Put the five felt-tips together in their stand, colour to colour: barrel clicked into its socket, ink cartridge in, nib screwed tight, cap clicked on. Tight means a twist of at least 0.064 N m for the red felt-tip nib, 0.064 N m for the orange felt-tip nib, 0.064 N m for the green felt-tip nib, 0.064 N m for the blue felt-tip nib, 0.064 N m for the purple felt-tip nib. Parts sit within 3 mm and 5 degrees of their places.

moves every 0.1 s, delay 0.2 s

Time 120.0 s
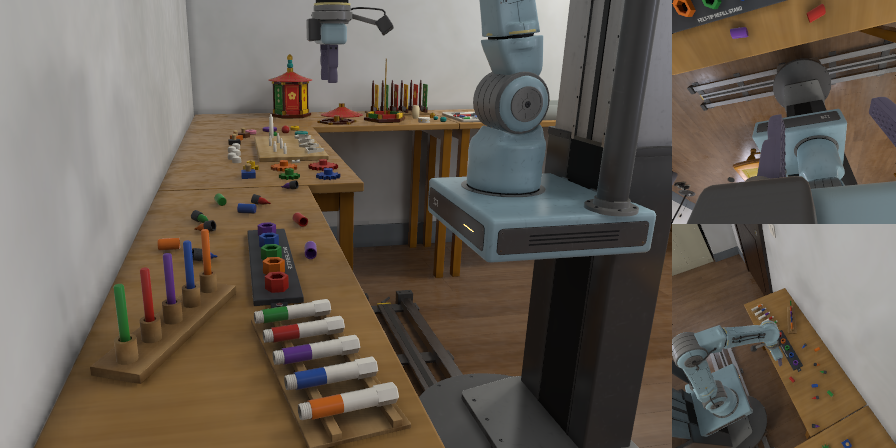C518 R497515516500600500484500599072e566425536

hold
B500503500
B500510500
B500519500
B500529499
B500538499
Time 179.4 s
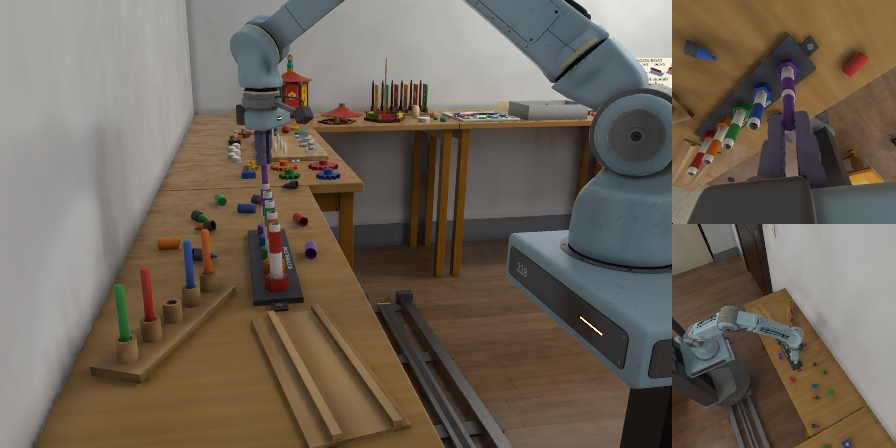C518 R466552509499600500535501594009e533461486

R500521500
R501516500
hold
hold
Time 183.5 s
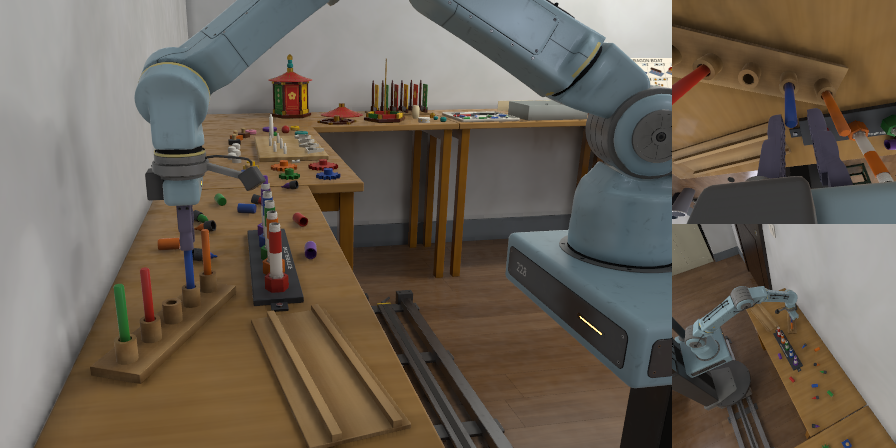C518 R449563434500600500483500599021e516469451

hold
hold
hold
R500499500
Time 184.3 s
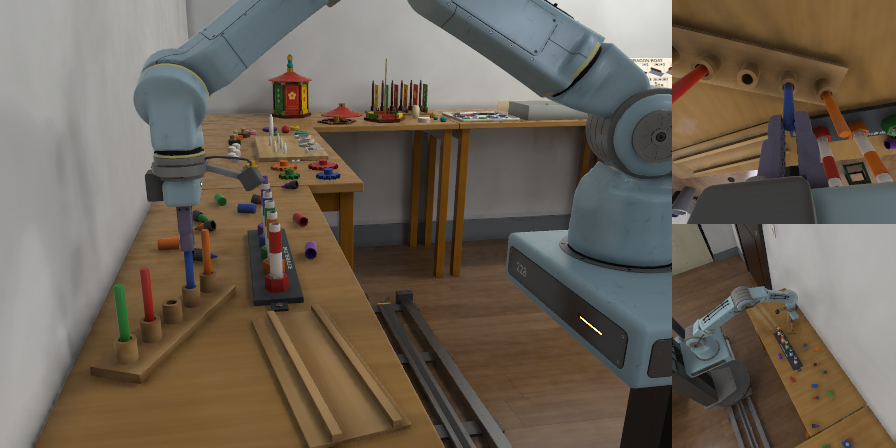C518 R449563434501600500483500599009e516469451

R505469515500503501500
R508472528500507500500
R512474541500511500500
R515476547500513500500
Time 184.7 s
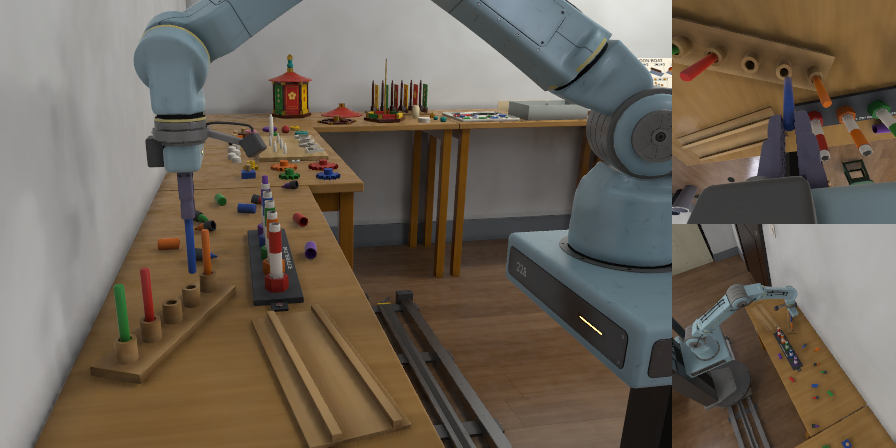C518 R450551436500600500485500599009e521462452

R517479551500514500500
R516481553500514499500
R516484552500514499500e518489523
R517486553500514500500
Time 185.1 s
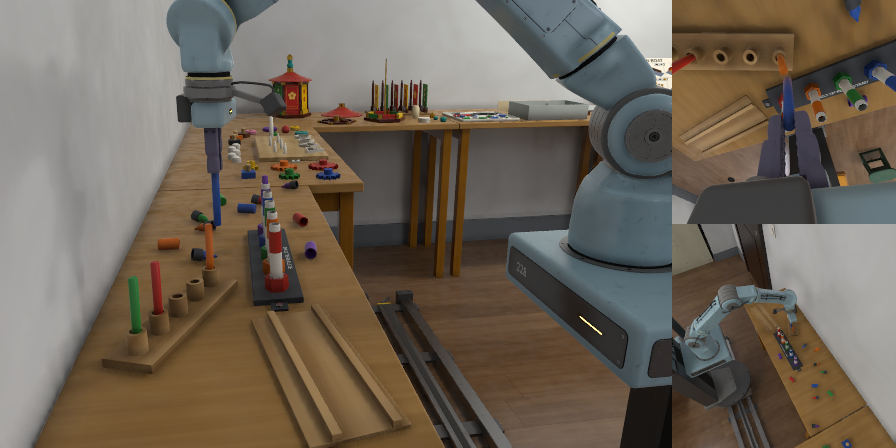C518 R457541456500600500504500600009e530454461

R517489554500514500500
R516492552500513500500
R513499543500509500500
R510505531500505500500
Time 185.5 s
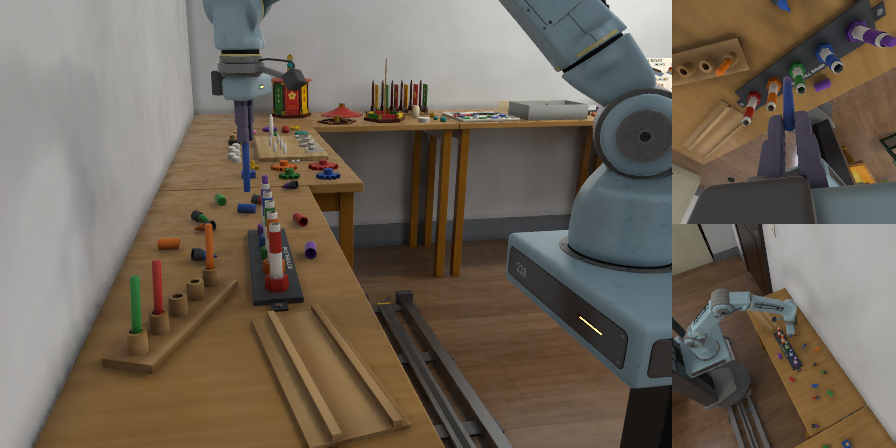C518 R464534479500600500525500597009e538449470

R505510517
R502512506501501500500
R500508501
hold
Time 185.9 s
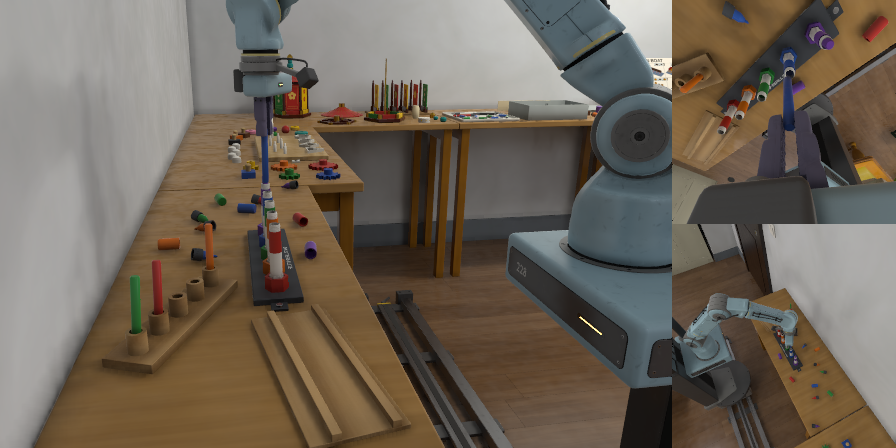C518 R469536494500600499534501594009e540449476

hold
hold
R500501500499500500500
R501503500
R501505500
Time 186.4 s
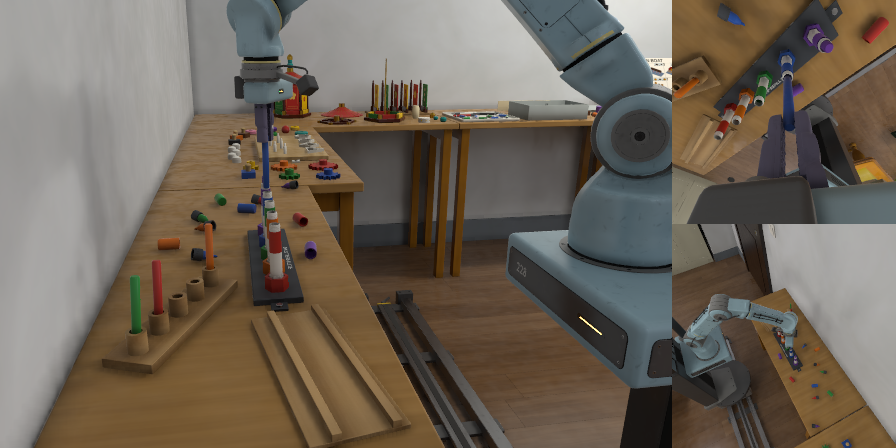C518 R469538494500600500534500594009e539450476

R500506499
R500507500
R500507500
R500506500
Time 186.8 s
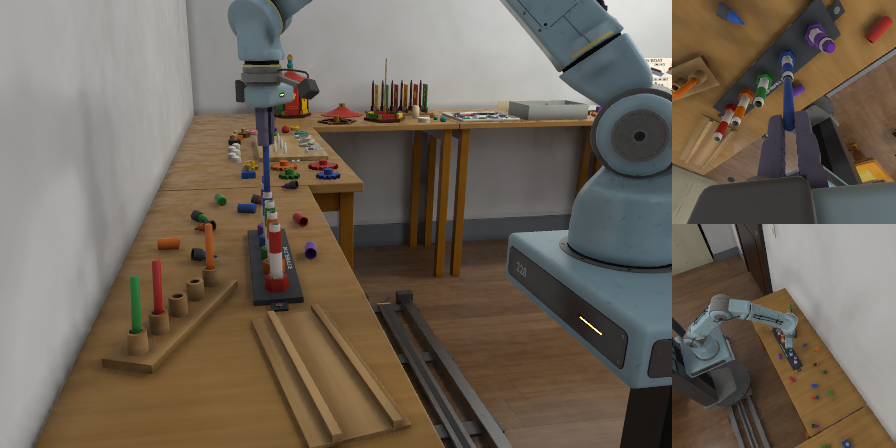C518 R469540494500600499535501594009e539450476

R500508500
hold
hold
hold
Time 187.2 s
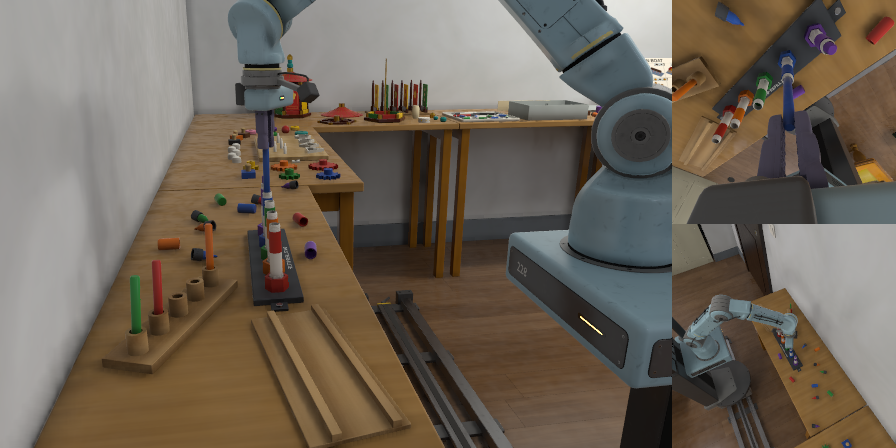C518 R469541494500600500534500594009e539451477

R500512500
R500518500
R500524500
R500529499
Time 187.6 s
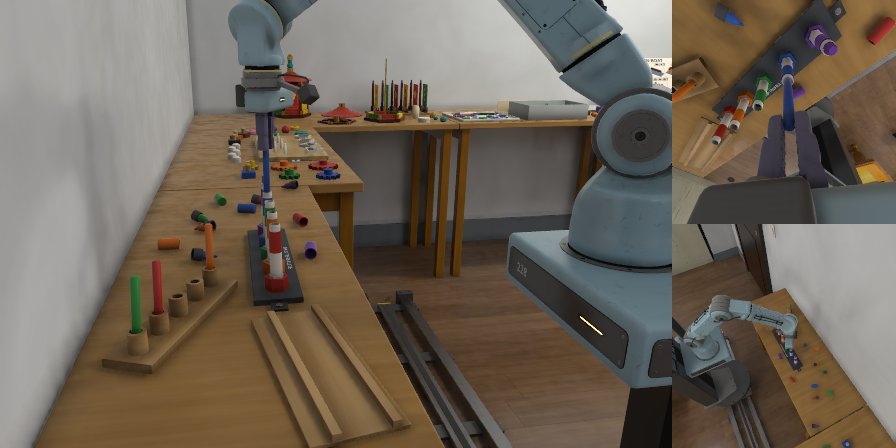C518 R469542494499600500535500594009e538451477

R500532499499500499500
R500531500
R501529500
R501526500
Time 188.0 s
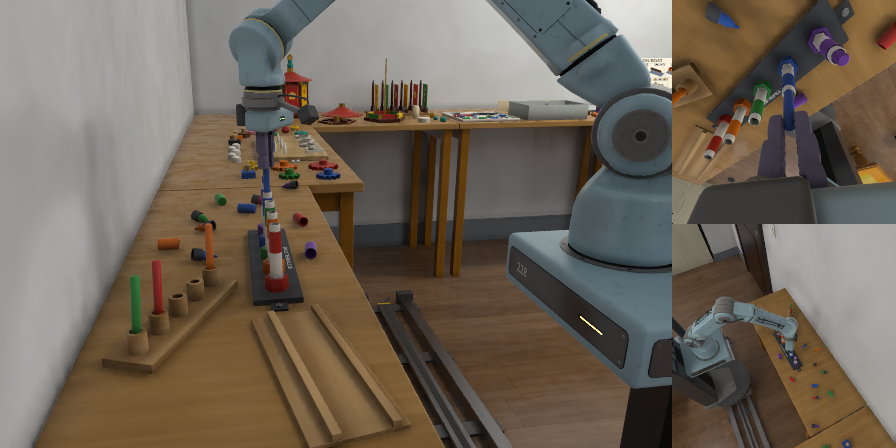C518 R469550494500600500535500594009e535454478

R501523499
R501519499
R501513499
hold
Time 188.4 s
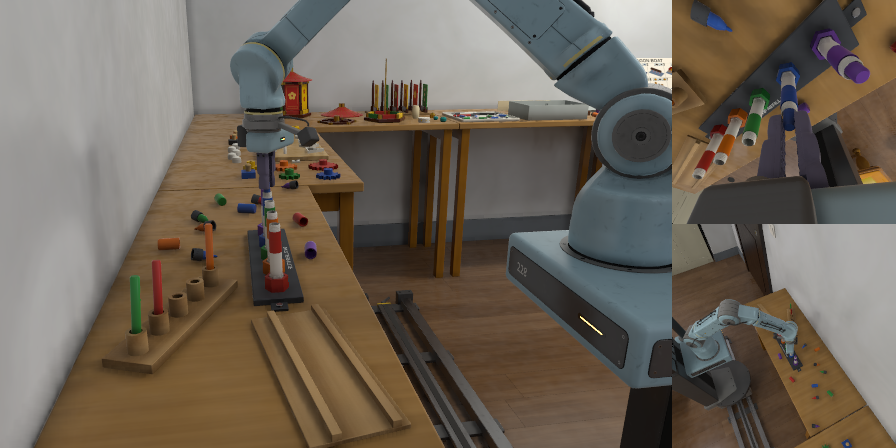C518 R469559494500600500535501594010e532458479

hold
R501506500
R501502500499500499511
R501501499
hold
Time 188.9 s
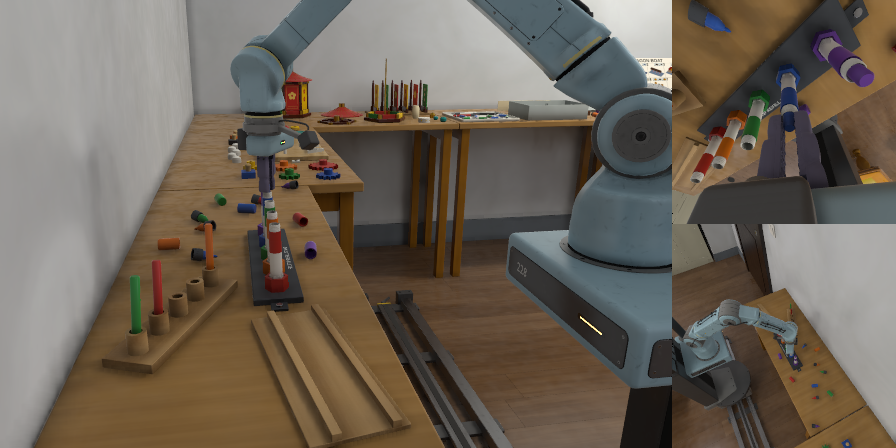C518 R469559494500600499535501594010e532458479

R500499500
R499498500
R499493499
R499487496
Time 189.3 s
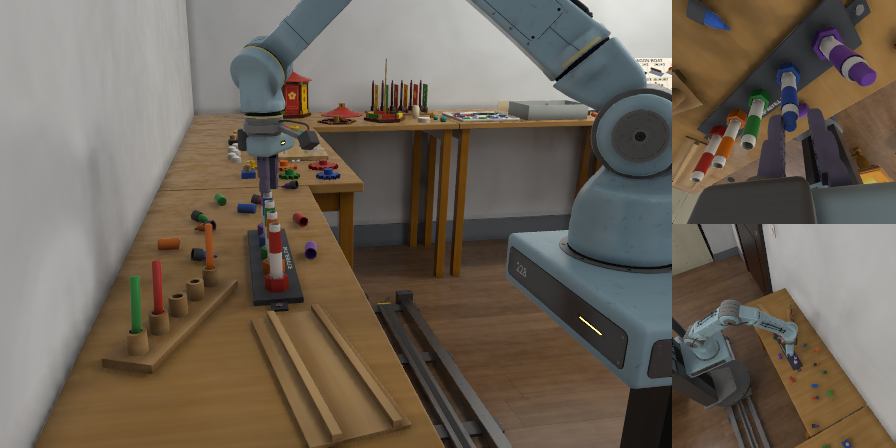C518 R469559494500600499535501594021e532458479

R497484490
R494486482
R490490468e498496485
R487493454500499500500e494498479
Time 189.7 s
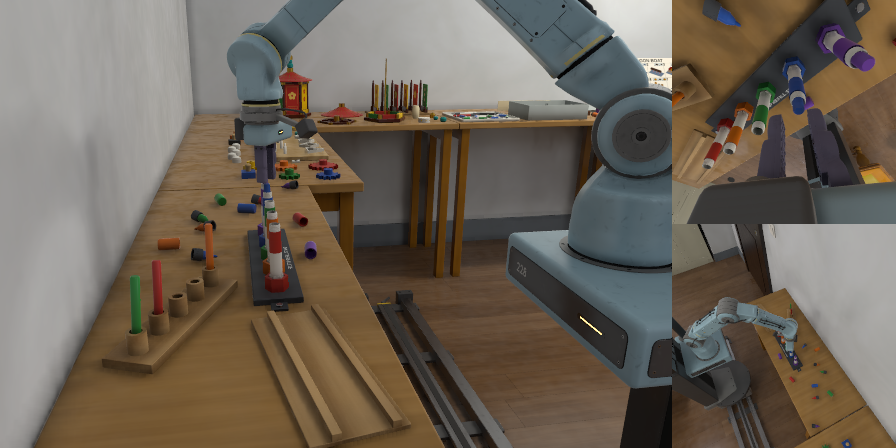C518 R468554491500600499535501594021e533456477

R484496446501496501500e491500475
R483498442501492501500
R485499443500487502500
R484499442500483503500
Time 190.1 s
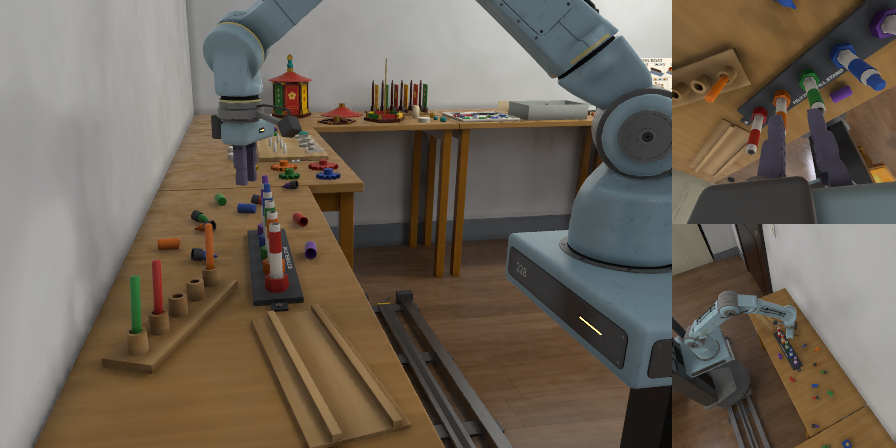C518 R462551470499600500531500595021e531455469

R484499443501483503500
R485501442501483503500
R485501442500482503500
R485501444499483503500
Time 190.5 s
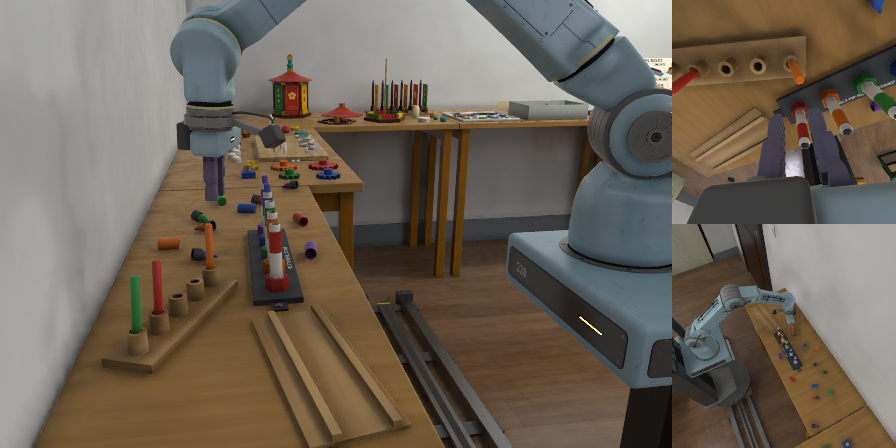C518 R455551445496600500507500600021e526457457

R483502442499487503500
R484503444500493502500
R485504447
R487506454500499500500
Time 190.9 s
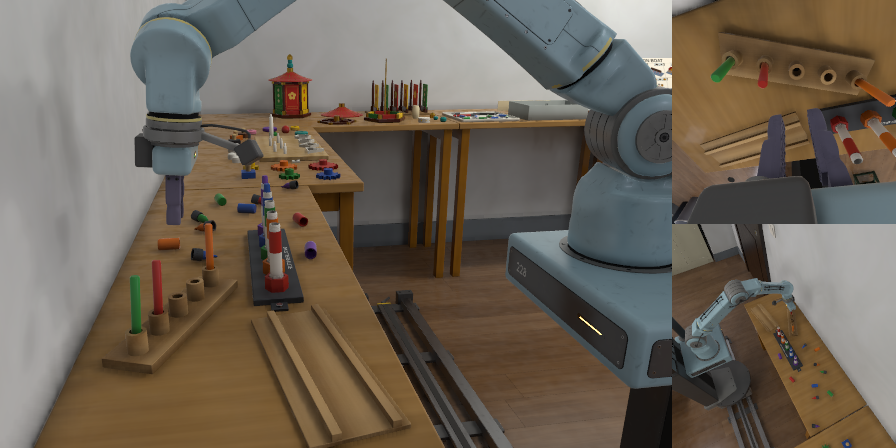C518 R447551420492600498485500599021e521462446

R490507468
R495508483
R498505494
hold
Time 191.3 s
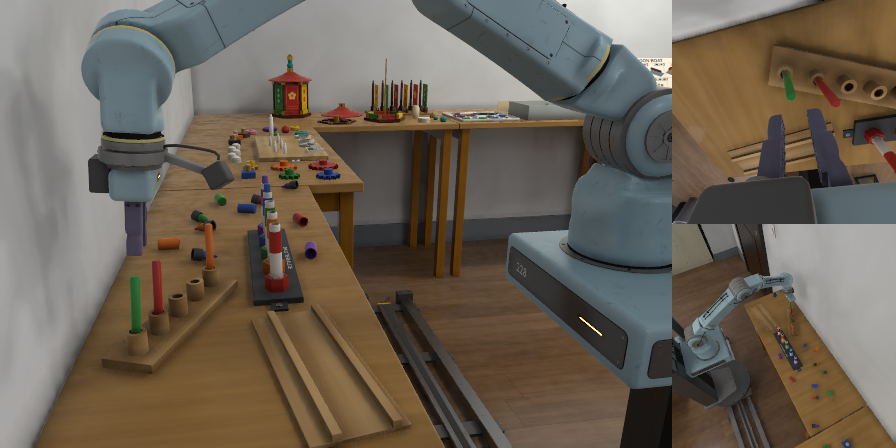C518 R442554403492600499483500599021e515471432

hold
hold
hold
R500494501
R500490502
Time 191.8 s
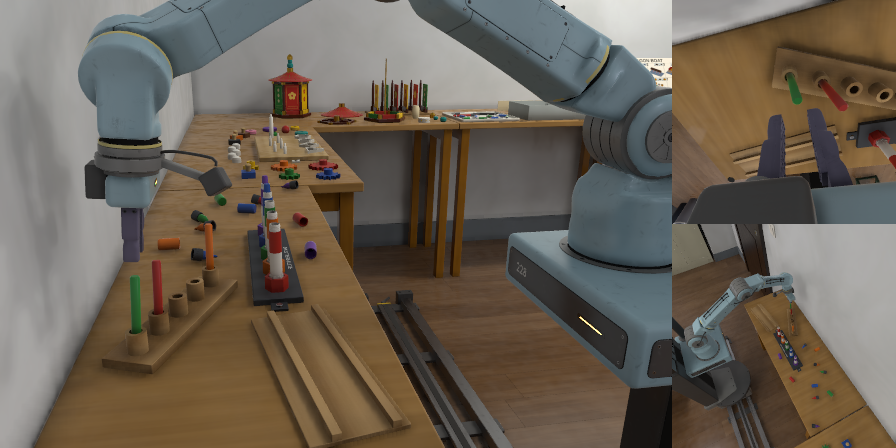C518 R442555402492600498483500599021e515472432

R499497502
R499508501
R499509501
hold
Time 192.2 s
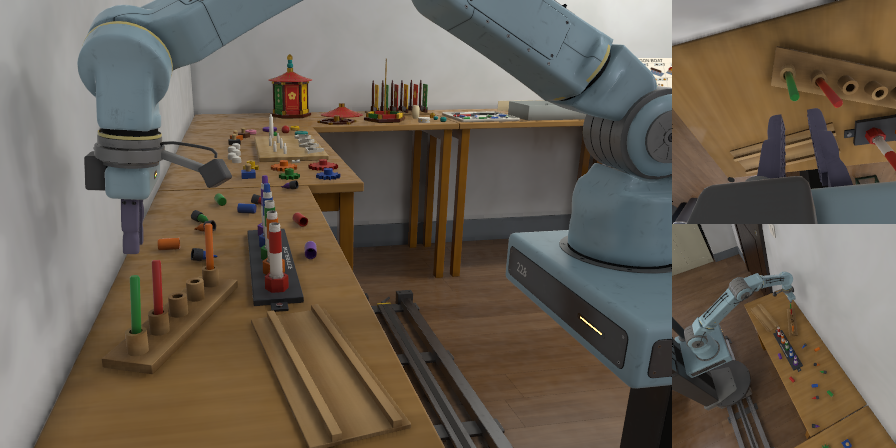C518 R442554403492600498483500599021e515472432

hold
hold
R501494499
R501491499
R500498500
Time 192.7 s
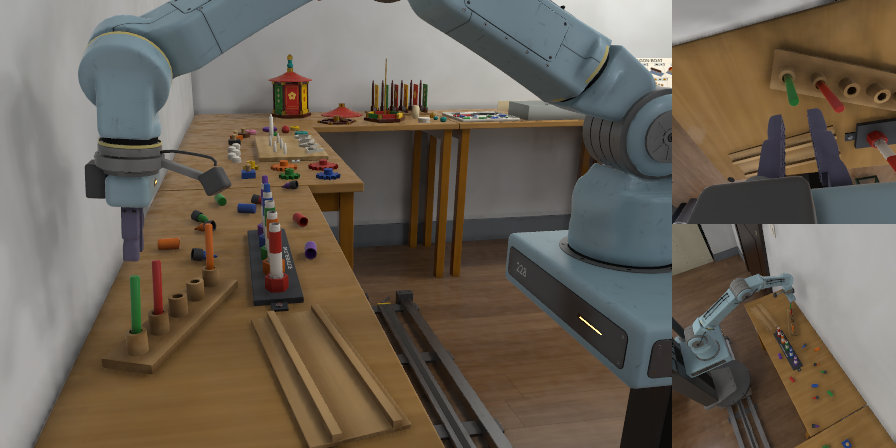C518 R442555403492600498483500599021e515472432

R500507500
R500507500
R500503500
hold
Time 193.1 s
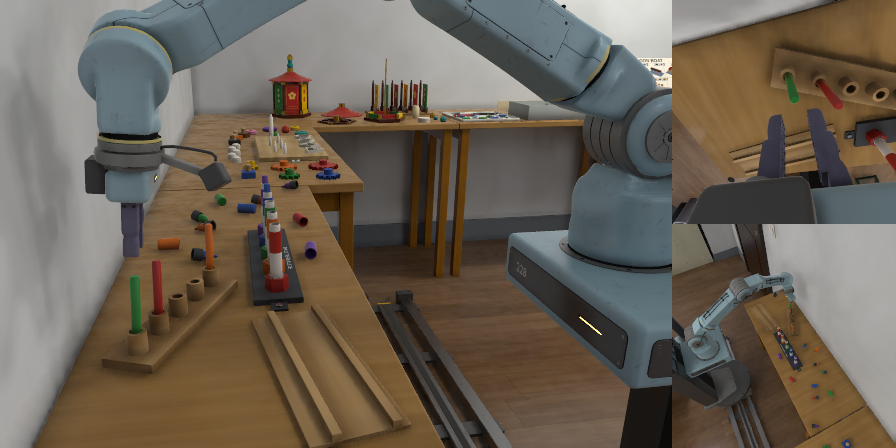C518 R442555403492600498483500599021e515472432

hold
R500494500
R500490500
R500497500500500501500e500499504
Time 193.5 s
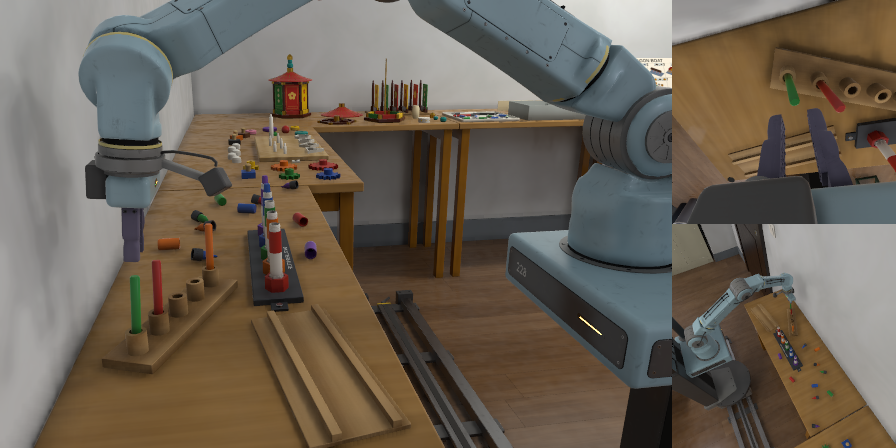C518 R442555403492600498483500599021e515472432

R500507500
R500508501
R500503500
hold
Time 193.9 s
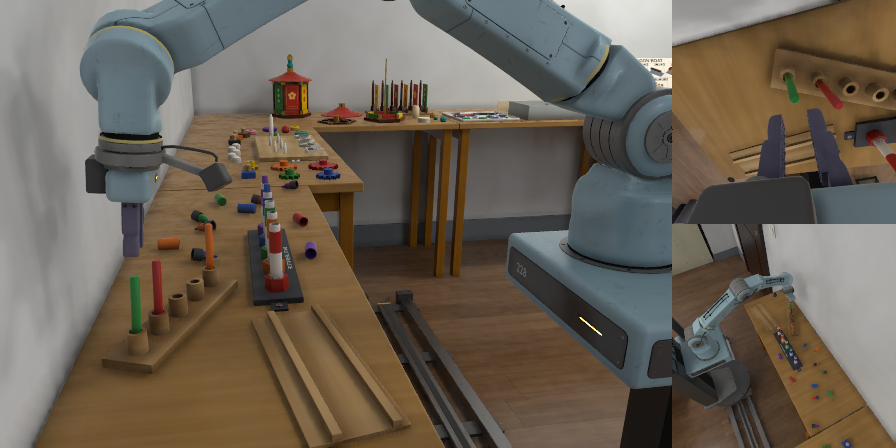C518 R442554403491600499483500599021e515471433

hold
R500494500
R500491500
R500498500
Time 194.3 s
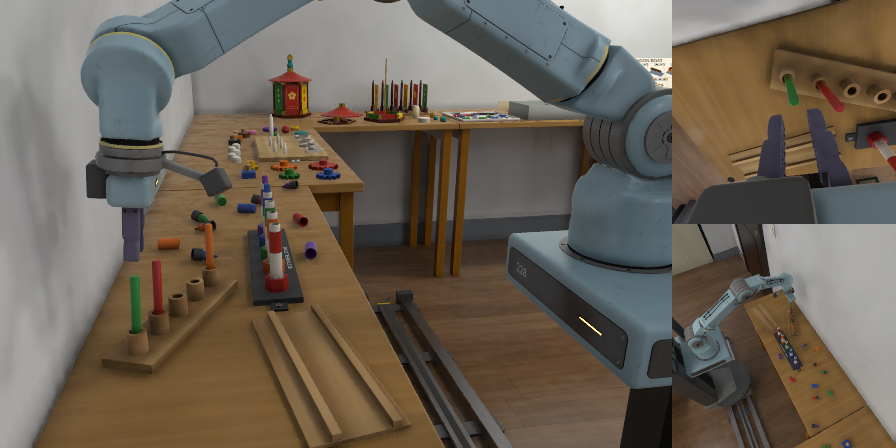C518 R442555403491600498483500599021e515472433

R500507500
R500507500500501499500
R500503500
R500501500500500500500
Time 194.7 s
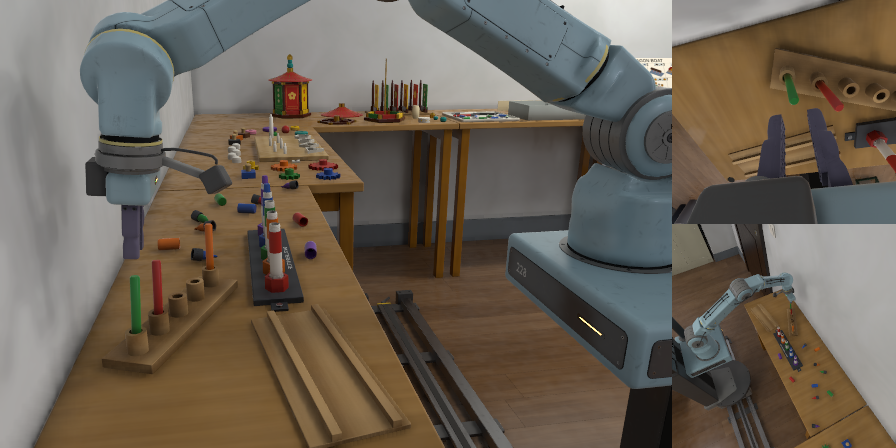C518 R442555403491600499484500599021e515472433

hold
R500499500
R500494500
R500490500
R500498500
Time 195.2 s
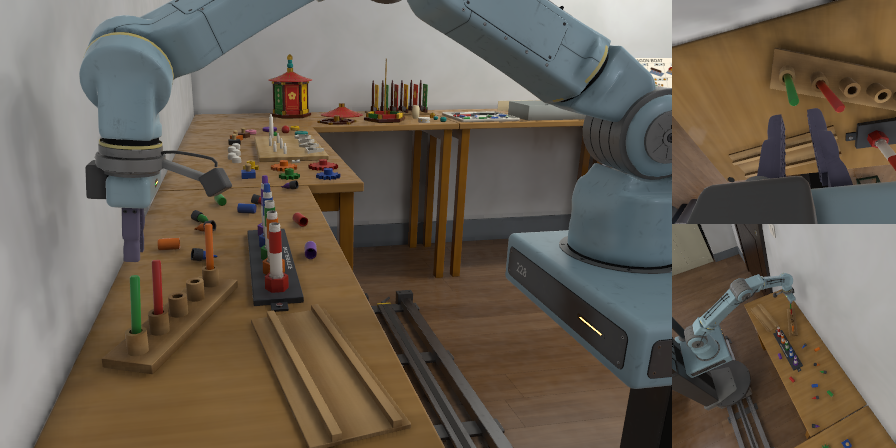C518 R442555403491600499484500599021e515472433

R500507499
R500508499
hold
hold
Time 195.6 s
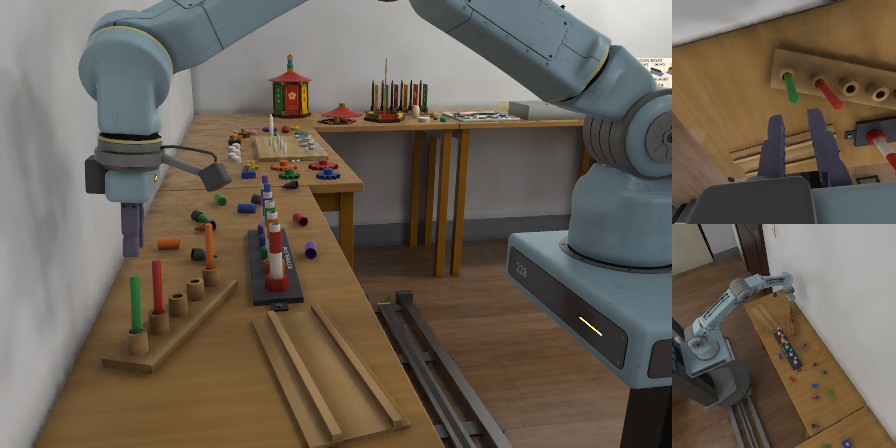C518 R442554403491600499483500599021e515472433

hold
R499509501498499501500
R498517502495499503500
R498520503495500503500
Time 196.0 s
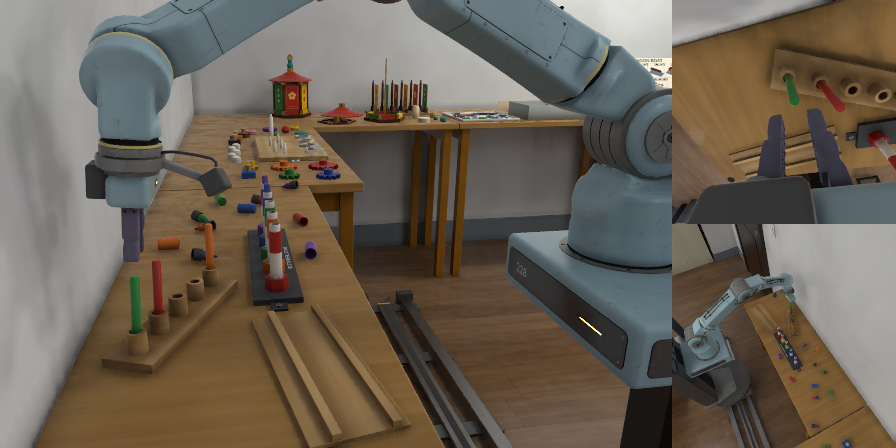C518 R442555403491600498483500599021e515472433

R499516503496500502500
R499511501497500501500
R499506501498500501479
R500502500
